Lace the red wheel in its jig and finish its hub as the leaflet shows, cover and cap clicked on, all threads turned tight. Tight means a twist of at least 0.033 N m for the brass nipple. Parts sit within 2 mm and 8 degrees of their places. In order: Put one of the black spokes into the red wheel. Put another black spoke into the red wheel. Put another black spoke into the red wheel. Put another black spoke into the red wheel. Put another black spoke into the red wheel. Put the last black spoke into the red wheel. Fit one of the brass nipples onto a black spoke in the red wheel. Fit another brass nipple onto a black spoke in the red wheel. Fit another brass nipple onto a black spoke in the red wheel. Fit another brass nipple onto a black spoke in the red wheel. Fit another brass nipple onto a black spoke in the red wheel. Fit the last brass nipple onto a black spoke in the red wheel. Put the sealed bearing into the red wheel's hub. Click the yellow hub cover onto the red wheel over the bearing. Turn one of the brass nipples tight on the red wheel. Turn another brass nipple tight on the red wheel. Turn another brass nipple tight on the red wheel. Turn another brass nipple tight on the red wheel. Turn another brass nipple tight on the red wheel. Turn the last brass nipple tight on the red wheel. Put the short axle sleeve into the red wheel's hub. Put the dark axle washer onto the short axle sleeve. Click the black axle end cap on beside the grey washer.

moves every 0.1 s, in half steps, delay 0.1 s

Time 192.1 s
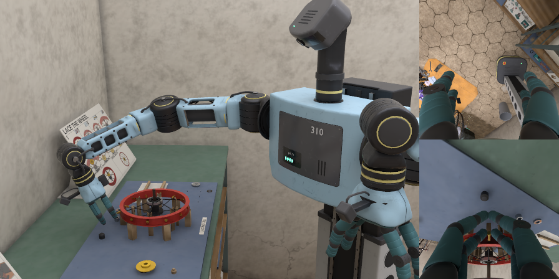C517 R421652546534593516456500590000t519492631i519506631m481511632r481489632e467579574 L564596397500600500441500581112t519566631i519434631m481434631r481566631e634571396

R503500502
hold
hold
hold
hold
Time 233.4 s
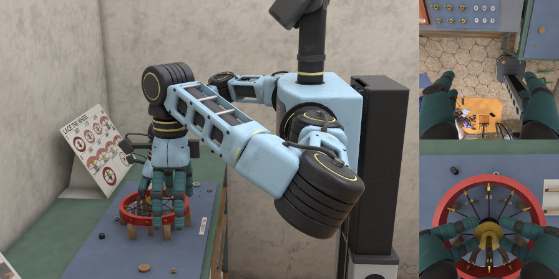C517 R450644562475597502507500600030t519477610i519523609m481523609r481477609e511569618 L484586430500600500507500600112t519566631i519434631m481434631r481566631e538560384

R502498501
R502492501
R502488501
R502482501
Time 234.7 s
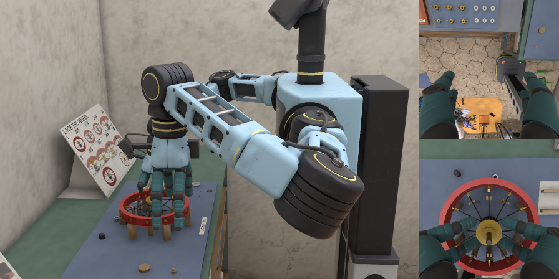C517 R449638562474597502507500600033t519475609i519525609m481525609r481476609e511567619 L484586430500600500507500600112t519566631i519434631m481434631r481566631e538560384

R503428502
R502432501
R502444501
R502466501
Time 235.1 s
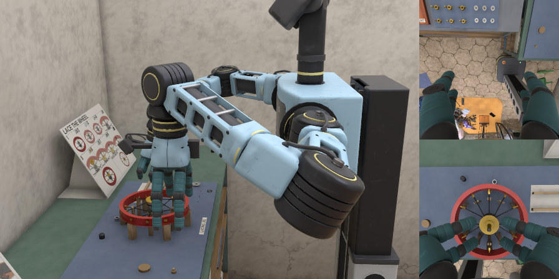C517 R450627562474597502507500600033t519475609i519525609m481525609r481476609e512563620 L484586430500600500507500600112t519566631i519434631m481434631r481566631e538560384

hold
R502494501
hold
hold
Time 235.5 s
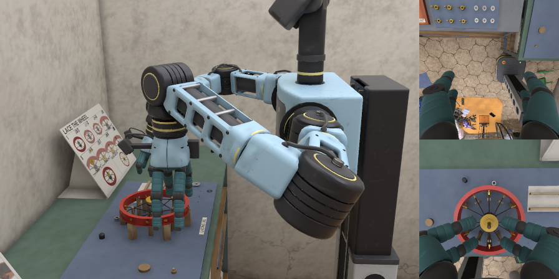C517 R449624562475597502507500600033t519475609i519525609m481525609r481476609e513562620 L484586430500600500507500600112t519566631i519434631m481434631r481566631e538560384

hold
Rt500499503i500502503m500501503r500498503
Rt500490512i500510512m500510512r500490512
Rt500476520i500526521m500526521r500474521
Rt500465518i500533519m500534519r500466519
Rt500470510i500531511m500531511r500469511
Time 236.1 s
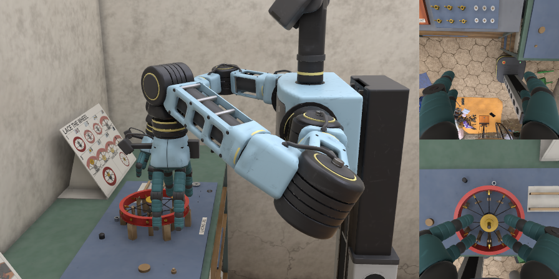C517 R449624562475597502507500600053t519465621i519534620m481534620r481466620e513562620 L484586430500600500507500600112t519566631i519434631m481434631r481566631e538560384

Ri500517504m500518504r500483504
Rt500493500i500510500m500510500r500490500
hold
hold
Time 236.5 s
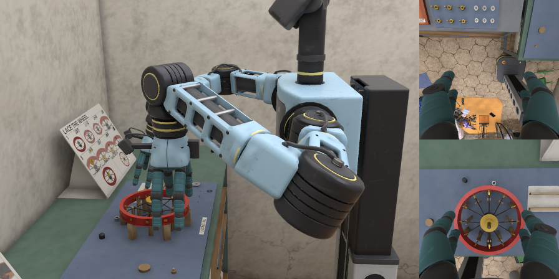C517 R449624562475597502507500600112t519435631i519564631m481564631r481436631e513562620 L484586430500600500507500600112t519566631i519434631m481434631r481566631e538560384

R498500499492522497500t500512500i500488500m500488500r500512500
R492498495486546496500t500512500i500488500m500488500r500512500
R485498491476572492500t500511500i500489500m500489500r500511500e487500487
R480496490471592494500t500510499i500490499m500490499r500510499
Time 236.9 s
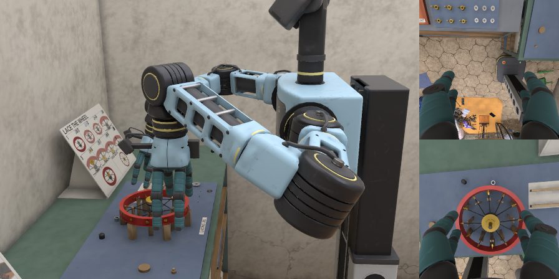C517 R449624562476597501518504598098t519443632i519557632m481557632r481442632e512562619 L484586430500600500507500600112t519566631i519434631m481434631r481566631e538560384

R477496488468604492500t500511500i500489500m500489500r500511500
R477496488468610492500t500511500i500489500m500489500r500511500
R477498488467610489500t500512500i500489500m500489500r500511500
R477498488467610489500t500511500i500489500m500489500r500511500
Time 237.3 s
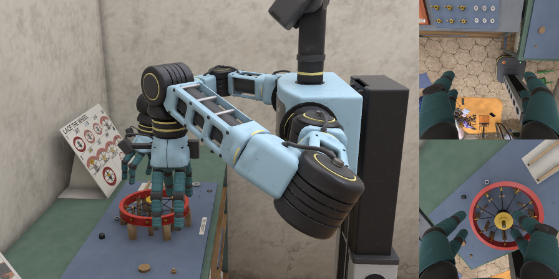C517 R445624560480598496569517570074t519456631i519545631m481546631r481454631e509563617 L484586430500600500507500600112t519566631i519434631m481434631r481566631e538560384

R477498488468610487500t500511500i500489500m500489500r500511500
R477496488469610485500t500512500i500488500m500489500r500511500
R479496489470612484500t500512500i500488500m500488500r500512500e486502484
R477496488471612482500t500513500i500488500m500488500r500512500
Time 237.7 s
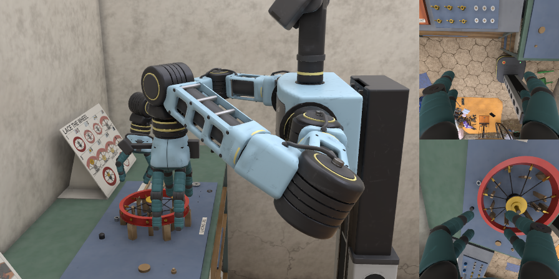C517 R440624557483598489599517500044t519471631i519531632m481532631r481468631e507565614 L484586430500600500507500600112t519566631i519434631m481434631r481566631e538560384

R477498488471612482500t500512500i500487500m500487500r500513500
R477498488470610479500t500506500i500488500m500488500r500513500
R479500489470610479500t500505500i500494500m500494500r500506500
R480506490472604478500t500502499i500498499m500498499r500502499
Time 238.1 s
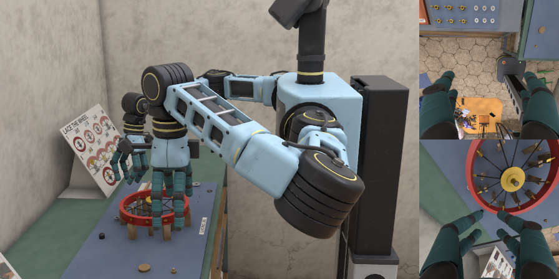C517 R436623555485597483583503444020t519483631i519519632m481520632r481480632e505566612 L484586430500600500507500600112t519566631i519434631m481434631r481566631e538560384

R484530492477582484500t500506498i500494497m500494497r500506497
R489560495484556488500t500501500i500498500m500498500r500503500
R495576497492530495500
R500576500t500498501m500500501
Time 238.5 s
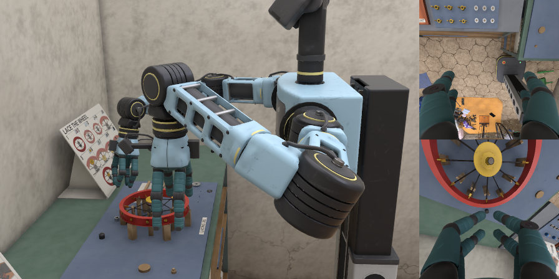C517 R433630553485596477541484410011t519487631i519514630m481514630r481486630e504571609 L484586430500600500507500600112t519566631i519434631m481434631r481566631e538560384

R502564501
R503550499
R501538498
R501530498
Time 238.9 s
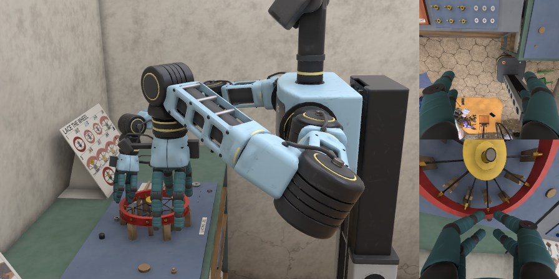C517 R432641553485596476538483409013t519486631i519515631m481515631r481486631e503575608 L484586430500600500507500600112t519566631i519434631m481434631r481566631e538560384

R501520498
hold
hold
hold
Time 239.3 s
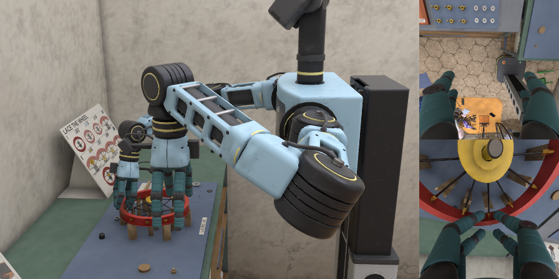C517 R432644553485596476538484409013t519486631i519515631m481515631r481486631e503576608 L484586430500600500507500600112t519566631i519434631m481434631r481566631e538560384

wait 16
R503502499502500501500
R501504498505498503500
R500508496508496505500
R499510494515494507500t500501500i500498500m500499500r500502500
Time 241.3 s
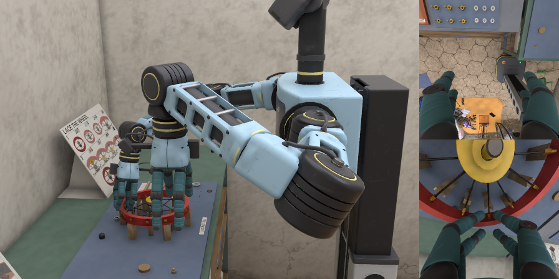C517 R432645552484596479539487409013t519486631i519515631m481515631r481486631e503576607 L484586430500600500507500600112t519566631i519434631m481434631r481566631e538560384

R501510494516494508500t500504499i500494498m500495498r500506498
R501508494518494509500t500501500i500499500m500499500r500501500
R503506495515496507500m500499500
R502504497510496506500m500501501
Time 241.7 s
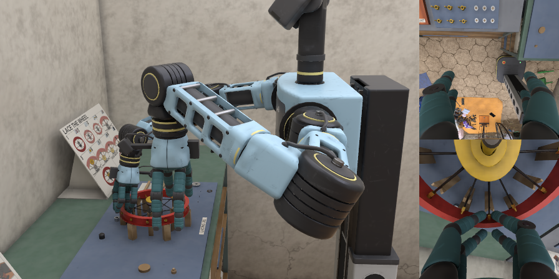C517 R432646551480597487542496410008t519488631i519512631m481512630r481489631e502576605 L484586430500600500507500600112t519566631i519434631m481434631r481566631e538560384

Ri500501500r500499500
hold
R502500501
Re494494494
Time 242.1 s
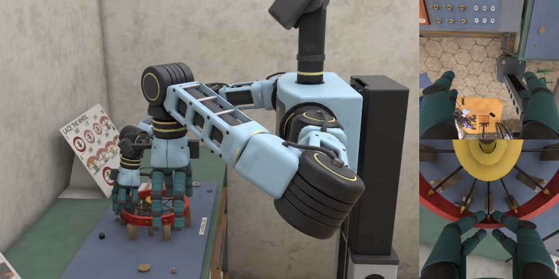C517 R432647551479597490544500410010t519487631i519513631m481513631r481487631e501575604 L484586430500600500507500600112t519566631i519434631m481434631r481566631e538560384

Rt500502499i500497499m500497499r500503499
Rt500504499i500495498m500495498r500505498
Rt500502499i500498499m500498499r500502499
Rt500502499i500497499m500496499r500503499
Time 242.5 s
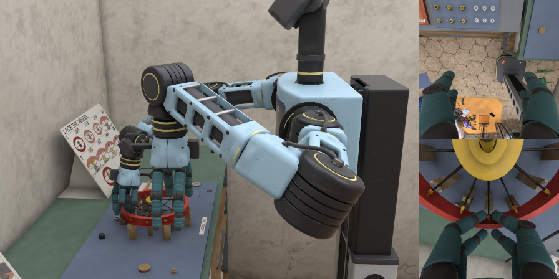C517 R431647551479597490544500410005t519489630i519510630m481510630r481490630e501574604 L484586430500600500507500600112t519566631i519434631m481434631r481566631e538560384

Rt500499501i500502501m500502501r500498501
Rt500502500i500498500m500498500r500502500
hold
Ri500497499m500497499r500503499
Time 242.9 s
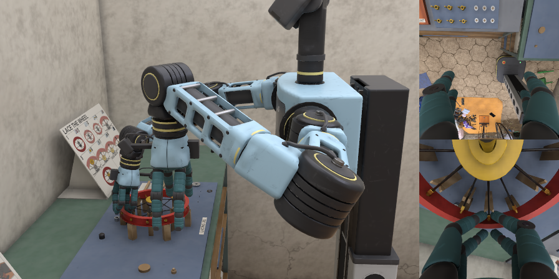C517 R431647551479597490544500410004t519490631i519510630m481509630r481491630e501574604 L484586430500600500507500600112t519566631i519434631m481434631r481566631e538560384

Rt500502499i500497499m500497499
Rr500502499
hold
hold
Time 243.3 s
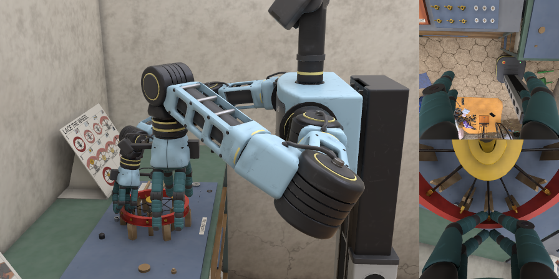C517 R431647551479597490544500410002t519491630i519509630m481507630r481493629e501574604 L484586430500600500507500600112t519566631i519434631m481434631r481566631e538560384

Rt500505498i500491496m500493497r500507497
Rt500511495i500483492m500485492r500515493
Rt500515493i500478488m500480489r500520489
Rm500480489
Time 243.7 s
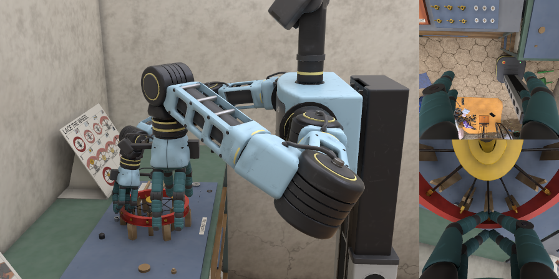C517 R431647551479597490544500410000t519492630i519507629m481506629r481495629e501574604 L484586430500600500507500600112t519566631i519434631m481434631r481566631e538560384

R502498501505498503500r500519489
R504498498516496508500
R506500494531490515500
R508500491546484521500i500479488
R508502491557480526500
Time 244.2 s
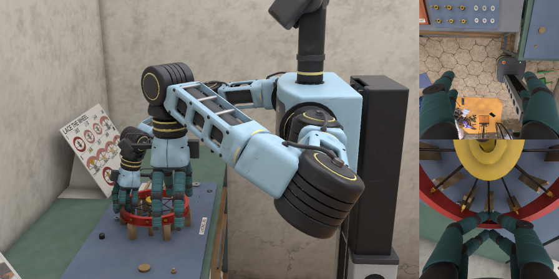C517 R432647551475597497546509412000t519493630i519507629m481505629r481495629e500573603 L484586430500600500507500600112t519566631i519434631m481434631r481566631e538560384

R509502489563478527500
R509504489565478528500
R508506491565480528500
R508506491560482525500
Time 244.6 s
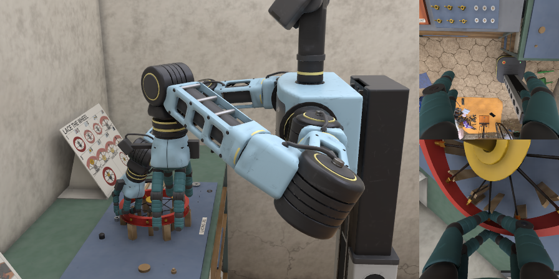C517 R432648549458586529552549430000t519493630i519507629m481505629r481495629e494571591 L484586430500600500507500600112t519566631i519434631m481434631r481566631e538560384

R509504494548484521500
R507502497534490514500
R506500499519494507500
R502498501502500501500
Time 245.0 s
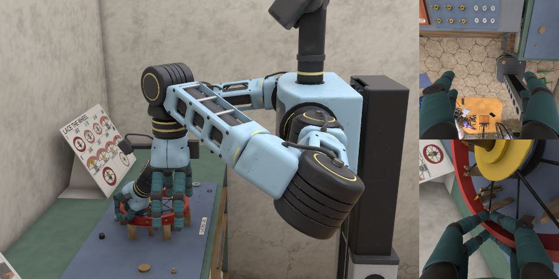C517 R433648549446570546550571451000t519493630i519507629m481505629r481495629e492572583 L484586430500600500507500600112t519566631i519434631m481434631r481566631e538560384

R501496503481506493500
R500494504468510487500t500511495i500482491m500484492r500516492
R499492506460512485500t500509496i500486493m500488494r500512494
R499494506466510486500e511490540
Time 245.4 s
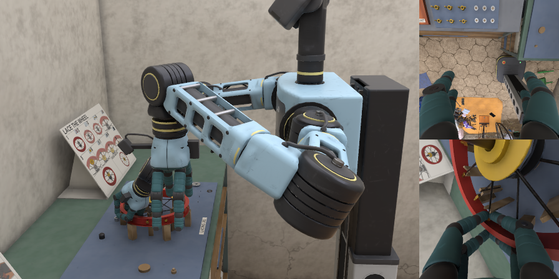C517 R433648549449575542551566445000t519492630i519507629m481505629r481495629e493572586 L484586430500600500507500600112t519566631i519434631m481434631r481566631e538560384

R500496504479506492500m500487493
hold
R502498501
hold
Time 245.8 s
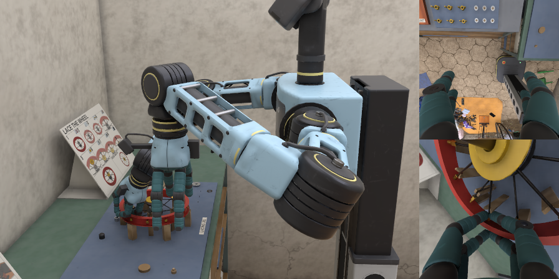C517 R432648549455583532552554434000t519492630i519507630m481506629r481495629e494571591 L484586430500600500507500600112t519566631i519434631m481434631r481566631e538561384

hold
Rt500505497i500492496m500493496r500507496
Rt500501500i500499500m500499500r500501500
Rt500498500i500502500m500502500r500498500
Rt500498500m500502500r500498500
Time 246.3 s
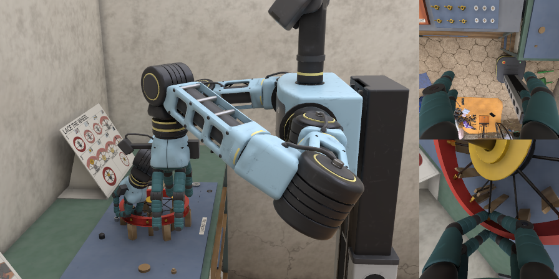C517 R432648549455584532552553433000t519492630i519508630m481506629r481494629e494571591 L484586430500600500507500600112t519566631i519434631m481434631r481566631e538561384

hold
hold
R503496502494502499500
R505492503483506494500
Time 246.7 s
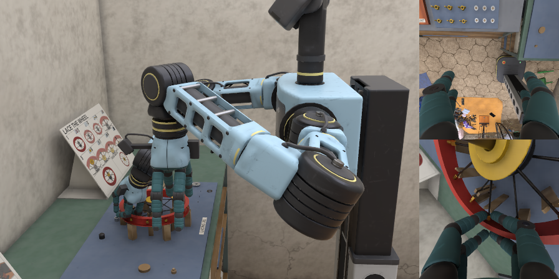C517 R432648549455583532552553433004t519490630i519510630m481508629r481492629e494571591 L484586430500600500507500600112t519566631i519434631m481434631r481566631e538561384

R505488508465512485500t500499500i500502500m500501500r500498500
R500484514440522472500i500501500
R495486520416530462500t500498501i500502501m500504501r500496501
R489490526399536454500t500497501i500503501m500505501r500496501
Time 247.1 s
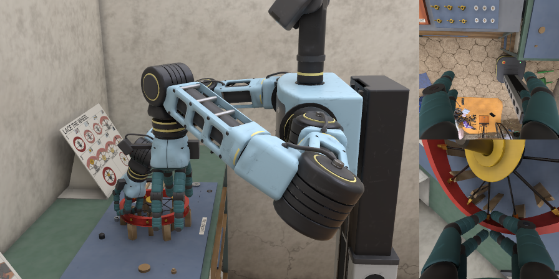C517 R433647549464591519551536422006t519489630i519511630m481509629r481491629e496571597 L484586430500600500507500600112t519566631i519434631m481434631r481566631e538561384

R487496529392538450500t500499501i500502501m500504501r500497502
R487504529393538448500m500502501
R488510523403534452500
R491514515421528460500
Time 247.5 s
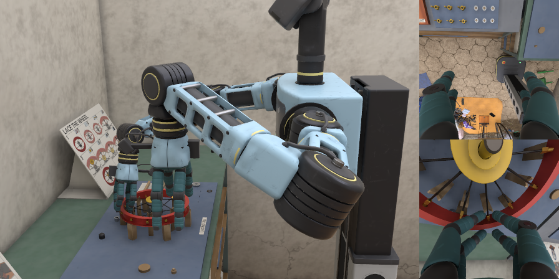C517 R432646552491594467533472410010t519487631i519513631m481513630r481487631e503578606 L484586430500600500507500600112t519566631i519434631m481434631r481566631e538561384

R496514507442520471500
R499510502464514482500
R503506499480508490500t500502499i500498499m500498499r500503499
R503502499490504496500t500503499i500495499m500495499r500506498
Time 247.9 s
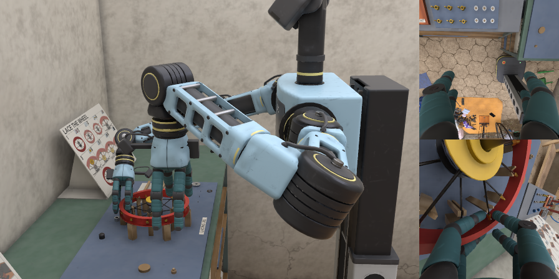C517 R431648553501575434511435425010t519487631i519513631m481513631r481487631e503587603 L484586430500600500507500600112t519566631i519434631m481434631r481566631e538561384

Rt500503499m500495498
Ri500497499
Rt500502500i500498499
hold
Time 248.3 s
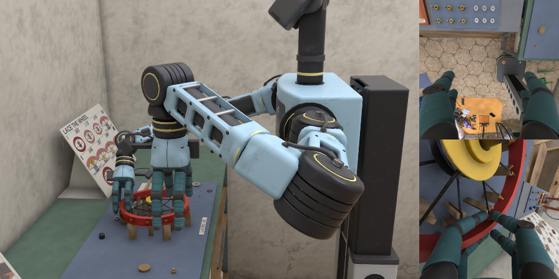C517 R430648553501573431509432428003t519490630i519509630m481509629r481492630e503588602 L484586430500600500507500600112t519566631i519434631m481434631r481566631e538561384

Rm500499500r500501500
Ri500498499
Rm500498500
Rr500502499
hold
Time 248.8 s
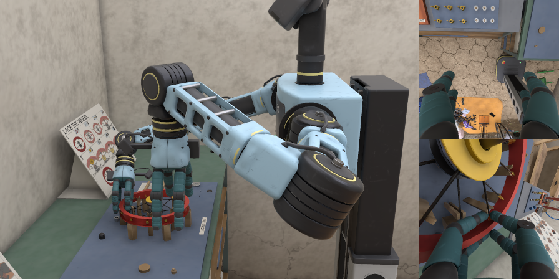C517 R431648553501573431509432428002t519491630i519509630m481507629r481493630e503588602 L484586430500600500507500600112t519566631i519434631m481434631r481566631e538561384

hold
Rt500504498i500494498m500495498r500505498
Rt500506497i500491497m500493497r500508497
R503498499505498503500m500492497
R503496499515494509500
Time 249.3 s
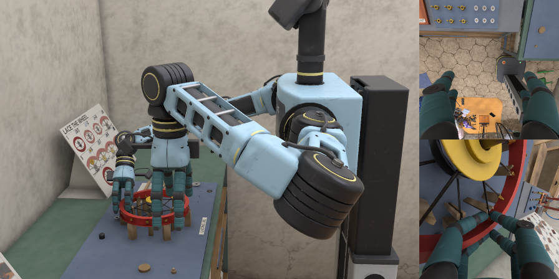C517 R431648553501573431509432428000t519492630i519508630m481507629r481494629e503588602 L484586430500600500507500600112t519566631i519434631m481434631r481566631e538561384

R502494497529490518500
R504492493547484527500
R506490490559480534500t500506498i500490496m500492496r500509496
R507490488565476536500t500505498i500491496m500493496r500507496
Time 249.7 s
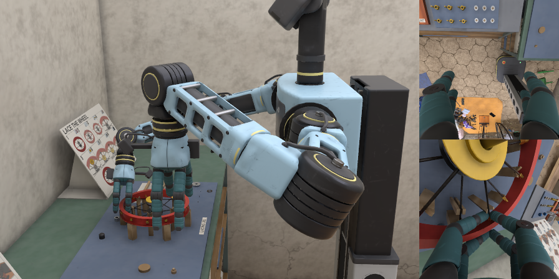C517 R431648553497585447521449417000t519492630i519508630m481506629r481494629e504585605 L484586430500600500507500600112t519566631i519434631m481434631r481566631e538561384

R507492488567476537500
R507494488568476535500t500506498i500490496m500492496r500509496
R508496486568476535500t500508497i500487494m500489495r500511495
R508498486569476533500t500509496i500485493m500487494r500513494
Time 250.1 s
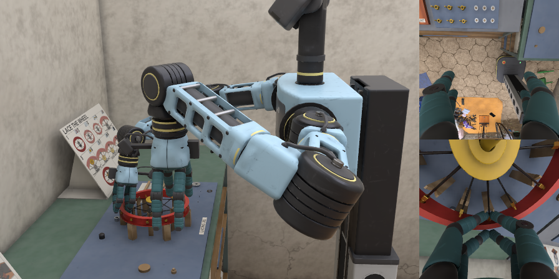C517 R431647551482597483541491409000t519492630i519508630m481506629r481494629e502576605 L484586430500600500507500600112t519566631i519434631m481434631r481566631e538561384

R510500487569476533500t500511495i500483491m500485492r500515492
R509502489570476532500t500513493i500481489m500483490r500518490
R509504489570476532500t500514493i500479488m500480489r500520489
R509506489571476530500e469490417
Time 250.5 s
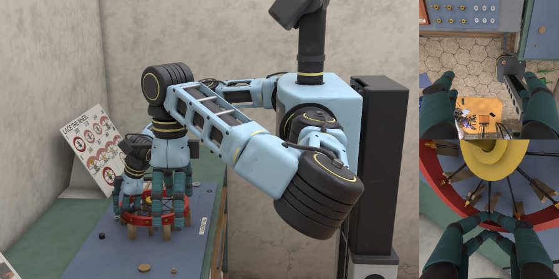C517 R432648550464592518551535421000t519493630i519507630m481506629r481495629e497571598 L484586430500600500507500600112t519566631i519434631m481434631r481566631e538561384

R508506491568478528500
R507506493556482523500r500519488
R505504496540488515500
R503502499523494509500
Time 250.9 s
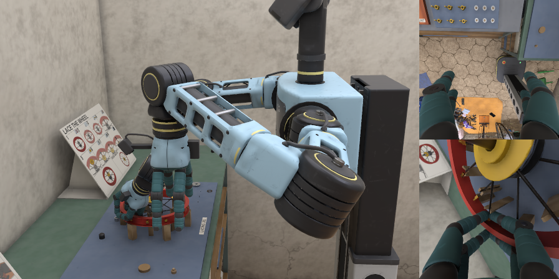C517 R433648549447573543551568448000t519493630i519507630m481506629r481495629e493570586 L484586430500600500507500600112t519566631i519434631m481434631r481566631e538560384

R502500501504500500500
R501496503484506492500
R500494504468510487500
R499494506460512485500
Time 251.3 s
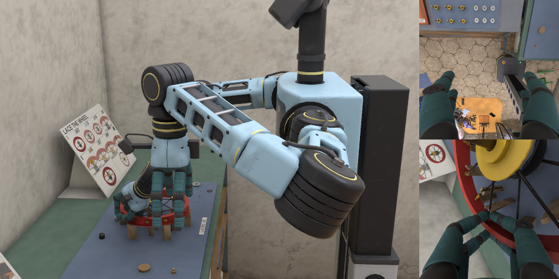C517 R433648549447573544551568448000t519493630i519507630m481506629r481495629e492571583 L484586430500600500507500600112t519566631i519434631m481434631r481566631e538560384

R499494506463512487500t500512494i500482490m500483490r500517490
Rt500507497i500489495m500490495r500510495
Rt500504498i500493497m500494497r500506497
hold
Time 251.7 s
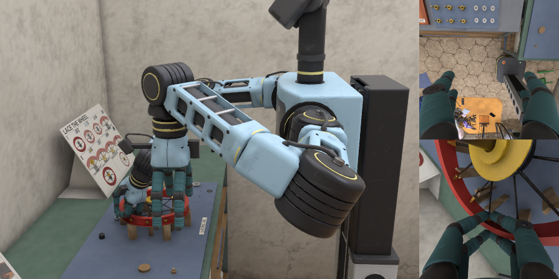C517 R432648549455583532552554433000t519493630i519508630m481506629r481495629e494570591 L484586430500600500507500600112t519566631i519434631m481434631r481566631e538560384

Ri500492496m500493497
hold
Ri500493497m500494497r500506497
Rt500502499i500498499m500498499r500502499
Rt500499500i500501500m500501500r500499500
Rt500498500i500502500m500502500r500498500
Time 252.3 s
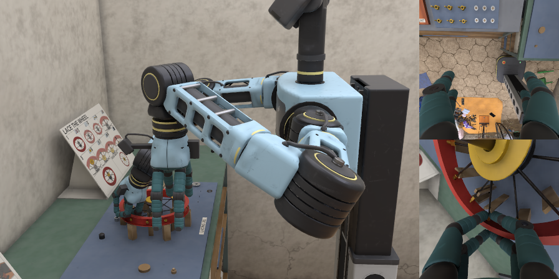C517 R432648549455583532552554433001t519492630i519509630m481507630r481494629e494570591 L484586430500600500507500600112t519566631i519434631m481434631r481566631e538560384

R502498501498500499500
R503494502489504495500
R506488506476508490500t500498500i500502500m500502500r500498500
R504486512452516479500
R498484518427524466500m500503500r500496500
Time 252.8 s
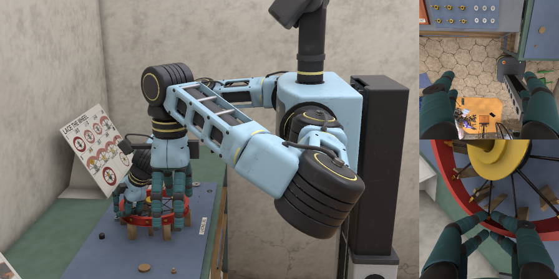C517 R433647549458586528552548429005t519490630i519510630m481509630r481492629e495570593 L484586430500600500507500600112t519566631i519434631m481434631r481566631e538560384

R492488524407532456500t500498501i500502501m500503501r500496501
R488492528394538451500t500498501i500502501m500503501
R487502529393540448500t500501500i500497499m500497500r500503500
R488508528396538447500t500500501i500500501m500501501r500499501
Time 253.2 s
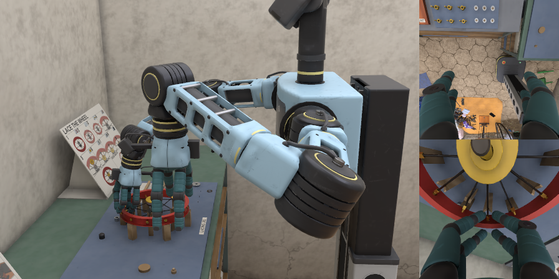C517 R432646552485597481540489409010t519487631i519513631m481512630r481488630e502576606 L484586430500600500507500600112t519566631i519434631m481434631r481566631e538560384

R490512520413532455500t500502499i500496499m500497499r500503499
R494514510430524466500t500499501i500501501m500502501r500497501
R496512502453516478500
R500510500471510487500t500502501i500500501m500500501r500500501
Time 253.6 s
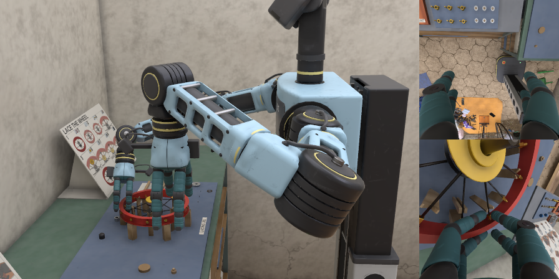C517 R431647554500581441517442420007t519488630i519511630m481511630r481490630e503584604 L484586430500600500507500600112t519566631i519434631m481434631r481566631e538560384

Rt500503499i500495499m500496499r500504499
Rt500504498i500494498m500494498r500506498
Rt499500500i500499500m500499500r500501500
Ri500501501
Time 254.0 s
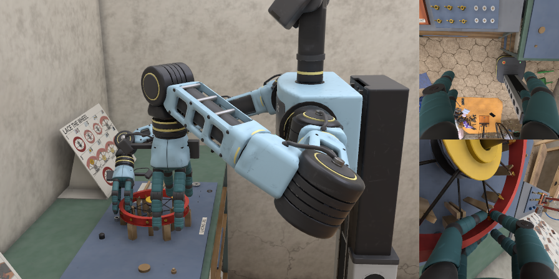C517 R430648553502573431509431428003t519490630i519509631m481508630r481492630e503587601 L484586430500600500507500600112t519566631i519434631m481434631r481566631e538560384

hold
Ri500501500
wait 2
Rt500505500i500494499m500496500r500504500
Ri500495500
